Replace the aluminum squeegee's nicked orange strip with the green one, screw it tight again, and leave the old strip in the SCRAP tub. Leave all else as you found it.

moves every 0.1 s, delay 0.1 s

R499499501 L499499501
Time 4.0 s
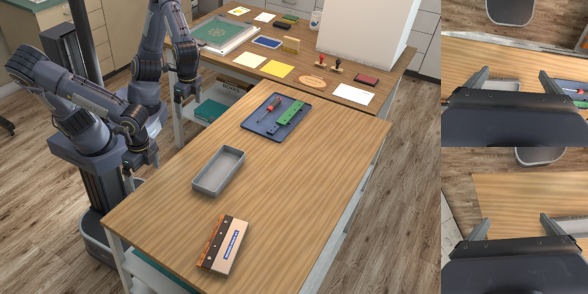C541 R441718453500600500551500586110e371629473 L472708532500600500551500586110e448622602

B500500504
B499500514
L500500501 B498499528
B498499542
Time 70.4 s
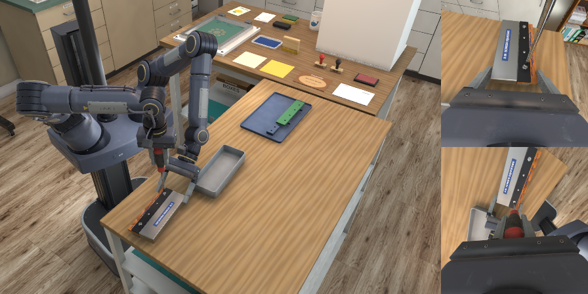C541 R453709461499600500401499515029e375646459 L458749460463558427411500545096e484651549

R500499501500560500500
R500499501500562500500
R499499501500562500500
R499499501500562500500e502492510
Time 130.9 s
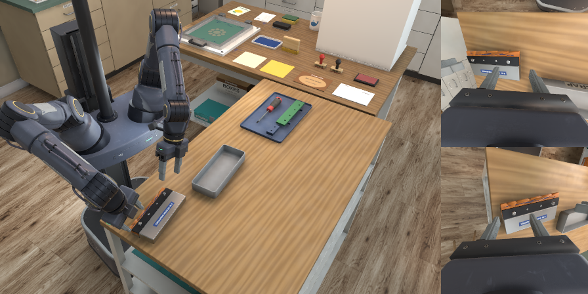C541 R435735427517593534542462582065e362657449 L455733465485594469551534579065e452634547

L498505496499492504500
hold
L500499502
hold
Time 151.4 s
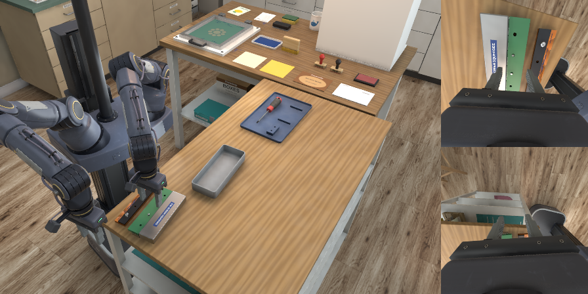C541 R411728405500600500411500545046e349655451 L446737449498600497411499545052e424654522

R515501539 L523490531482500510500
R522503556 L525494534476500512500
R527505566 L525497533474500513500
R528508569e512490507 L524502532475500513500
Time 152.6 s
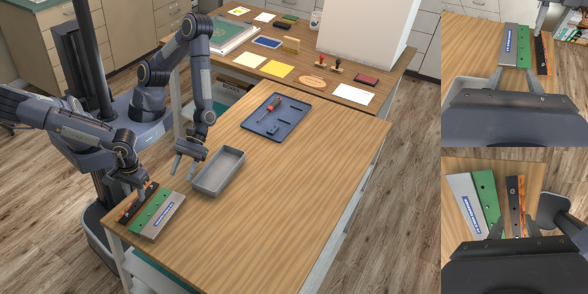C541 R430739452500600500411500545046e359648455 L465738473463557427411500545052e480641561

L499499501
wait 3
L499500500
hold
hold
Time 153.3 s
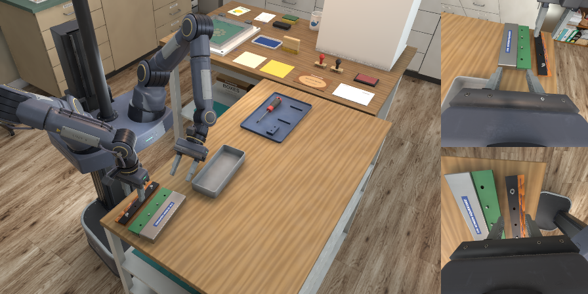C541 R430739452500600500411500545046e359648455 L465738473463557427411500546052e480641561

hold
R500501501
R499504501
R499511501
R499517500
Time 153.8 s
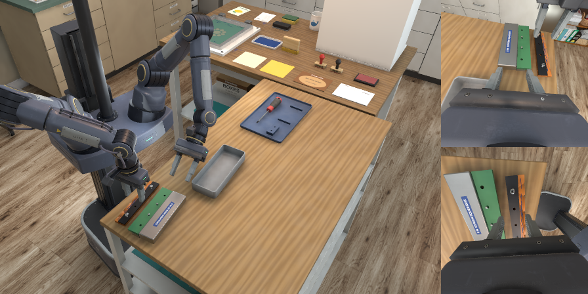C541 R430740452500600500411500545046e359648455 L465738473463557427411500546052e480641561

R500521500
R500520501
R499514501
R499508501500500500500
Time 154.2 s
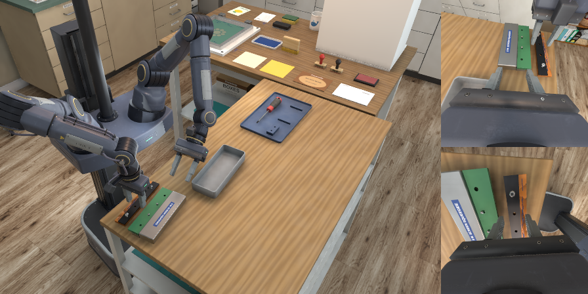C541 R430748452500600500411500545046e361652452 L465738473463557427411500546052e480641561

hold
hold
R500499501500500500460
R500499501500500500460
R500499501500500500460
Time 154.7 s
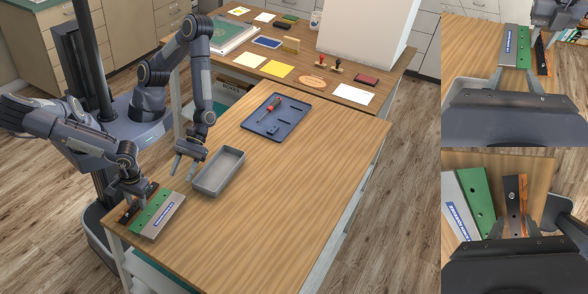C541 R430750452500600500411500545046e362653452 L465738473463557427411500546052e480641561

hold
R499499501500500500460
R499499501500500500472
hold
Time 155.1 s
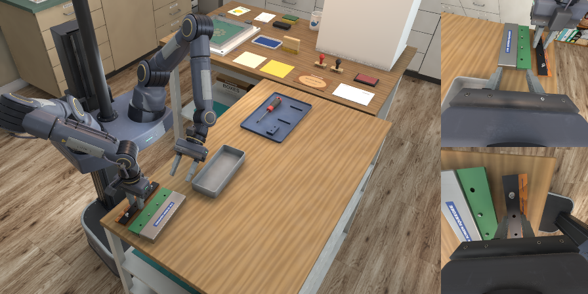C541 R430750452500600500411500545026e362653452 L465738473463557427411500546052e480641561

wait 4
R500496501
R500492501
R500489500
R500487500
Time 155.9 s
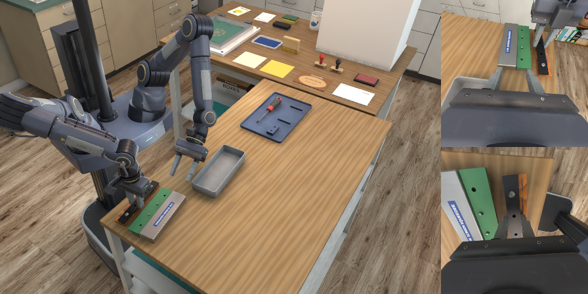C541 R430748452500600500411500545026e362652452 L465738473463557427411500546052e480641561

R503485499
R506485496
R513485490
R519487485
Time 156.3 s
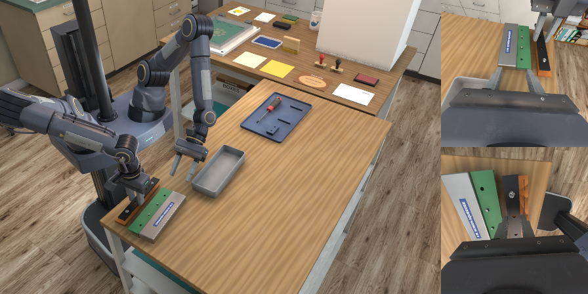C541 R433742450500600500411500545026e362650453 L465738473463557427411500546052e480641561

R522492483e516513492
R522497483e517515491
R518502486e515513492
R512504490499501499500e512510494
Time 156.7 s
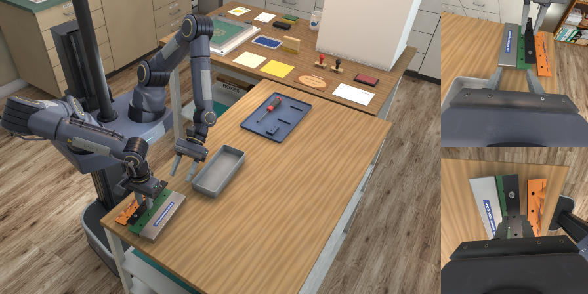C541 R441740443499600501411499545026e367654451 L465738473463557427411500545052e480641561

R507504495
R502502500
R500500501
hold
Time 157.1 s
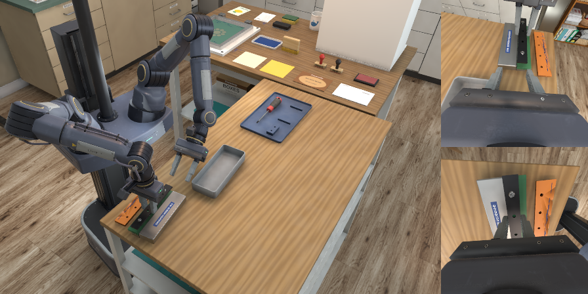C541 R443742441500600500411500546026e370657449 L465738473463557427411500546052e480641561

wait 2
R499500501
R499501502
R499502502501500500500
R499502502
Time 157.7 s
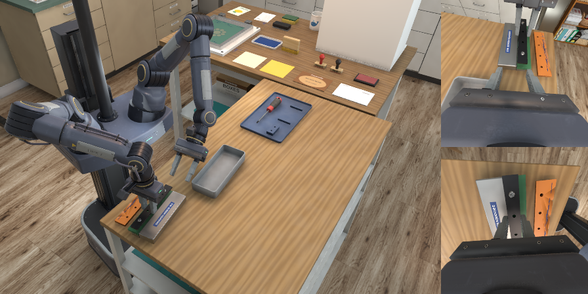C541 R443743441500600500411500546026e370657449 L465738473463557427411500546052e480641561

R499503501
R499503501
R499503501
hold
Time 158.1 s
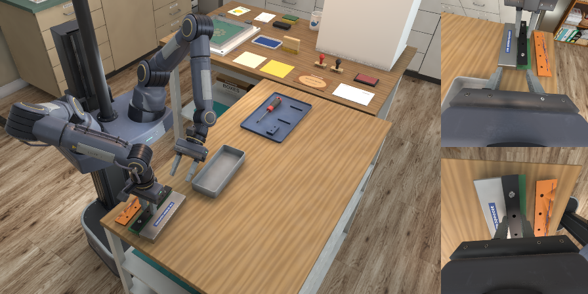C541 R443744441500600501411500546026e370658449 L465738473463557427411500546052e480641561

R500500501
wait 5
R500500501
R500501501
R499502501
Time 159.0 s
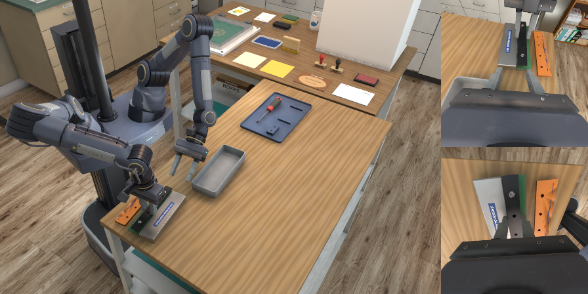C541 R443745441500600501411500546026e370658449 L465738473463557427411500546052e480641561

R499503501
hold
R500501501
hold
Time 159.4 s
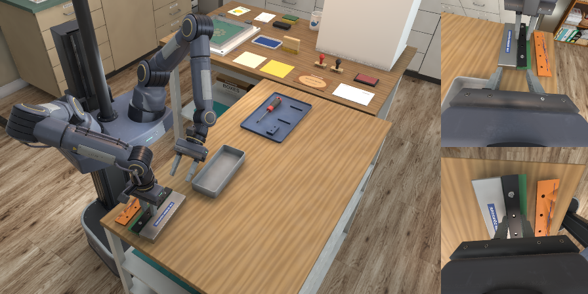C541 R443746441500600501411500546026e370659448 L465738473463557427411500546052e480641561

hold
R499499501500500500512
hold
hold
hold
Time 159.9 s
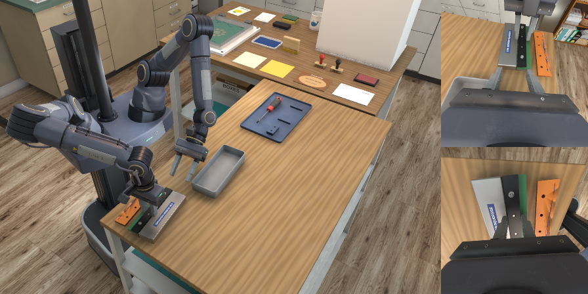C541 R443746441500600501411500546036e370659448 L465738473463557427411500546052e480641561

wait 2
R500498501 L500498502
R500494501 L503490509
R500488501500501500500 L507483517500501498500
R499483501502509499500 L511481522499507491500
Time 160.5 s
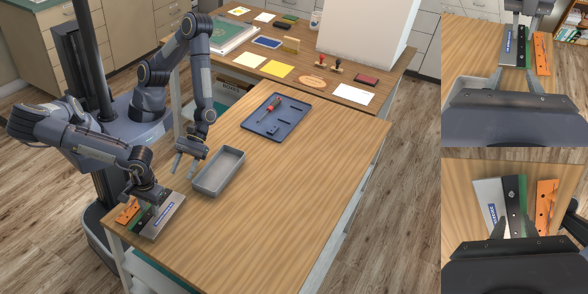C541 R443744441500600501411500546038e370658449 L467735476463558427411501546052e479638564

R499479500506518498517 L514483524498514482503
R499468498510529498500 L521489531497520473500
R501455498512536499500 L529495539497525469500
R504439500514541500500 L538498549498528467500
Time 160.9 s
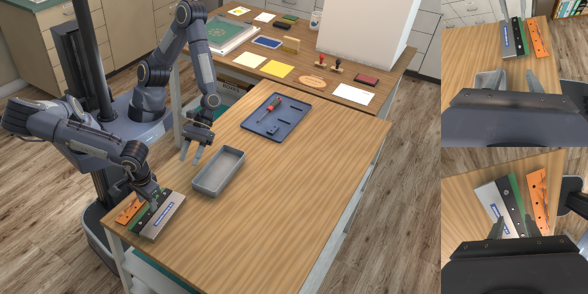C541 R443731441505599512434494575055e366653452 L475730488466567434431530566054e474632574

R508430504515541501500e497486511 L543498555498530468500
R511427509516539503500 L544499557499531470500
R513426512518539505500 L546499559500533470500
R515432514518538506500 L546500558501534471500
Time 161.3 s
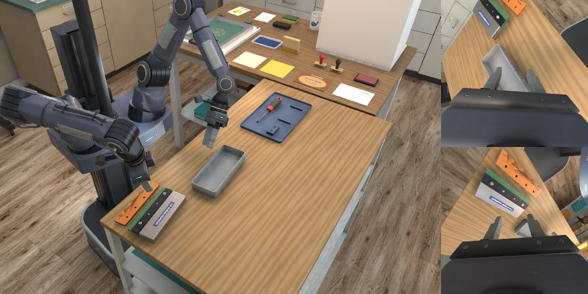C541 R447702443514595529486473595055e367647457 L493730511472580446484551584055e472629585

R515440515519538508500 L547500559501535473500
R511458513518534509500 L547500559502537475500
R506477508515527508500 L546500558503537476500
R502491504509516505500 L545500558503538478500
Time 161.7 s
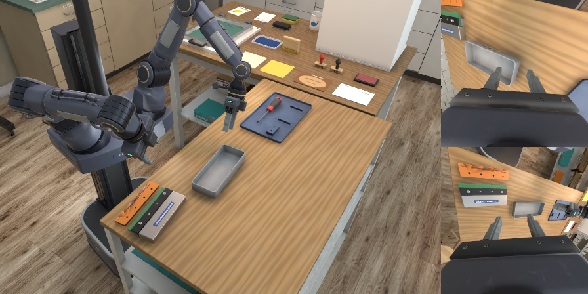C541 R452683448521588543534452581055e372645459 L513730535480590461546544577055e473629592

R500497502504507502500 L545501558504538479500
R500499501 L546502558505539481500
L545502558506540482500
L545503558507540484500
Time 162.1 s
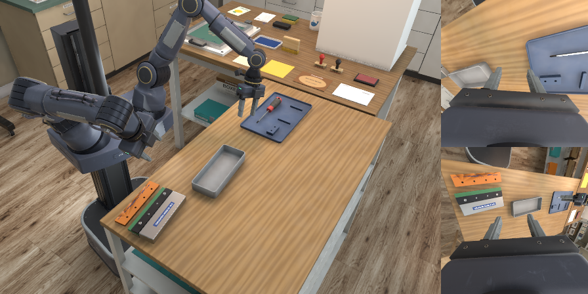C541 R453682448522587545540450577055e372645459 L530730556487596474586525545055e475631595

L545504557508541486500
L545505556509541488500
L542507553509541489500
L534510543510541491500e517514500
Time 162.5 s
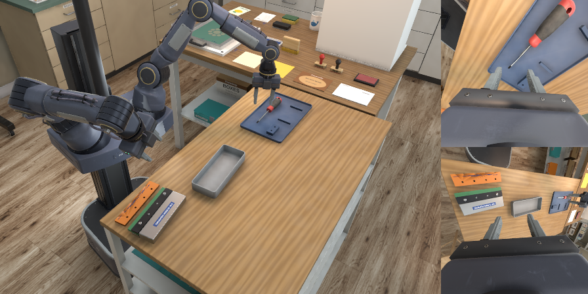C541 R453682448522587545540450577055e372645459 L551733582496600492599503483055e485638598

L524511531510539493500e513511498
L513508517508529495500
L505504508505518497500
L501501501502509498500
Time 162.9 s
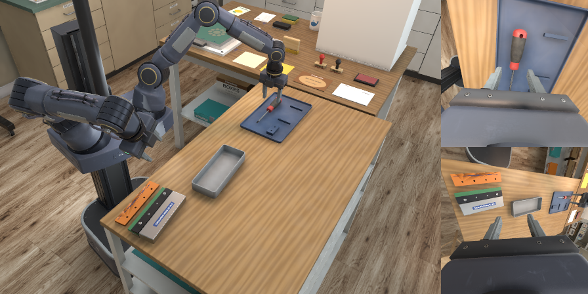C541 R453683448522587545540450577055e372645459 L558736591502600503584500446055e488640597

hold
L499499499
hold
hold
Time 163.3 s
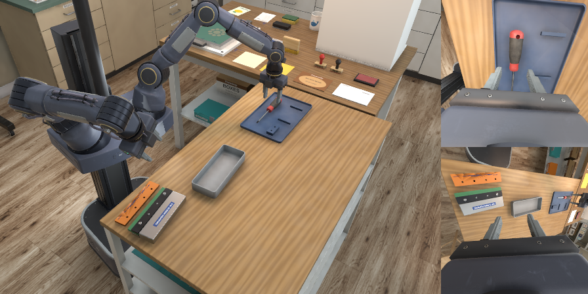C541 R453683448522587545540450577055e372645459 L558736591503600504581500442055e488640597

hold
R498500500
L498499499
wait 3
L498501500
L498503500
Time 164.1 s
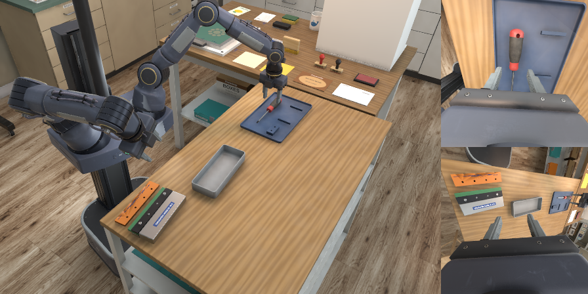C541 R453683448522587545540450577055e372645459 L558736590503600504581500442055e488640597

L498511501
L498520501501500500500
L499527501
L500527501
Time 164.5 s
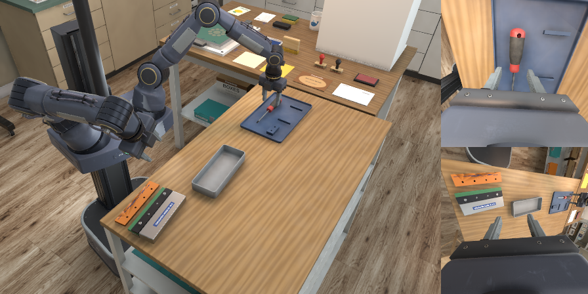C541 R453683448522587545540450577055e372645459 L558743591503600505581501442055e490643596

L500521502
L499514501
L499507501
hold
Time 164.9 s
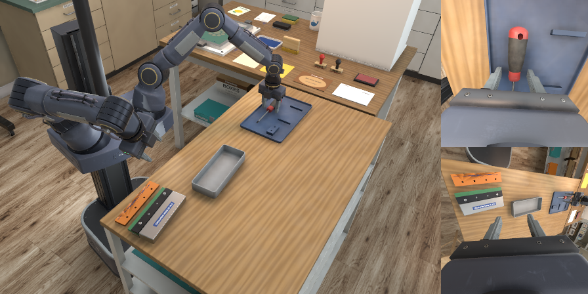C541 R453683448522587545540450577055e372645459 L558750591503600505581501442055e493645596

hold
L499499500500500499460
L499499500500500499460
L498499500500500500460
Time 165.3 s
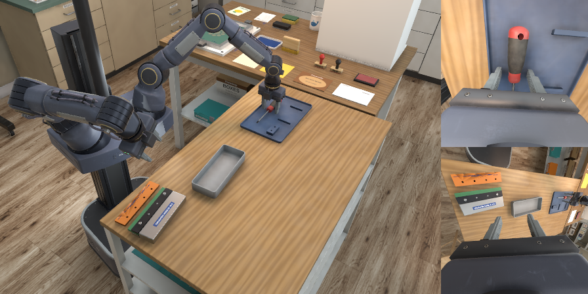C541 R453683448522587545540450577055e372645459 L558751591504600505581500442054e493646596

L499499500500500500460
L499499500500500500468
hold
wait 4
L499495500
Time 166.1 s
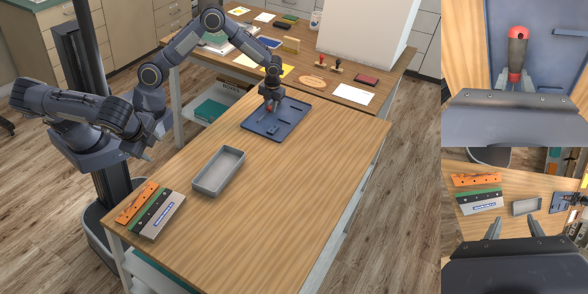C541 R453683448522587545540450577055e372645459 L558751591503600505581500442026e493646596

R498499500 L497490498
R498498500 L492478491500498500500
R497497499 L485468483500494500500
R497498500 L476461470499484499500
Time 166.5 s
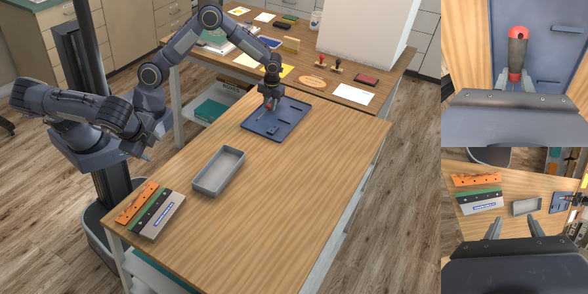C541 R453682448522587545540450577055e372645459 L556745589503600505583500443026e491643596

R497500500 L467463459499472498500
R498502501 L462468452499464498500
R499503502 L460474449498461499500
R500503502 L457478446495460502500
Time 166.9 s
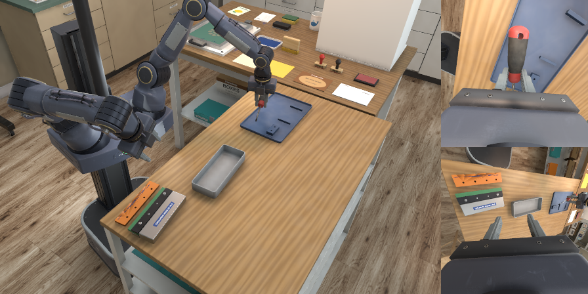C541 R452683448522587545539450577055e371645459 L541730569504600505599497488026e476631592

R500503502 L456481445491460504500
R499503502 L456484443488459507500
R499503503 L456485442487459510500
R500502503 L455486442487460513500
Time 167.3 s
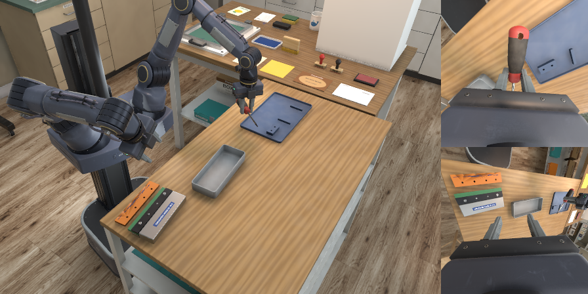C541 R452684449522587545540450577055e371645459 L525724548498600493593505537026e470628591

R500502502 L455487441487461515500
R500503502500500499500 L455489441488461517500
R500503502 L456489441489461519500
R500503503 L456490441491462521500
